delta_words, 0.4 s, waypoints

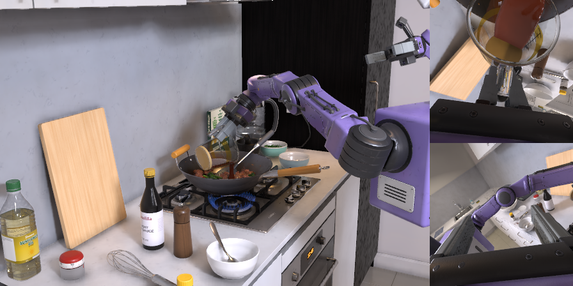R 489 155 1509, -85 9 -52, -47 33 82, 94. L 3 418 1615, -67 69 -27, 59 27 -76, 17. Camera 700, 0 27 96, 100 2 0

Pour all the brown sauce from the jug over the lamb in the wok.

R right 1 near 1 tipaway 0 L right 10 up 5 away 13 tipnear 5 cw 6 tipleft 8 close 17
